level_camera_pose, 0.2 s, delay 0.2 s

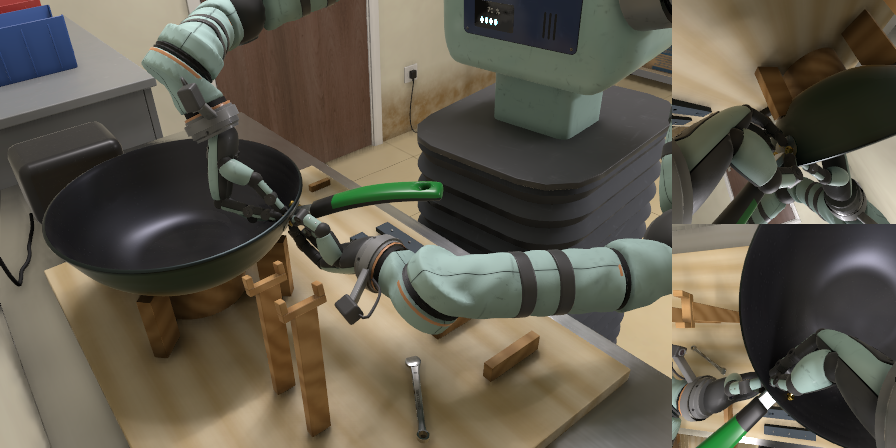R -99 380 601, 83 46 -31, -51 86 -8, 0, tips 12 34 104, 18 41 105, 3 40 105. L -83 391 602, -72 -54 44, 21 -78 -59, 6, tips 14 -24 90, 16 -50 91, 6 -37 58. Base. Camera 1397, -4 56 83, 100 7 0
R475595400583546469449586492000t500500500i500500500m500500500 L479598401428446544521422441006t500500500i500500500m500500500 B500500500

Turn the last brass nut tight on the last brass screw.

R476595400583546469449586492000t501506498i499496499m500499500 L479597400423446534494453412006t500498500i499496500m500500503
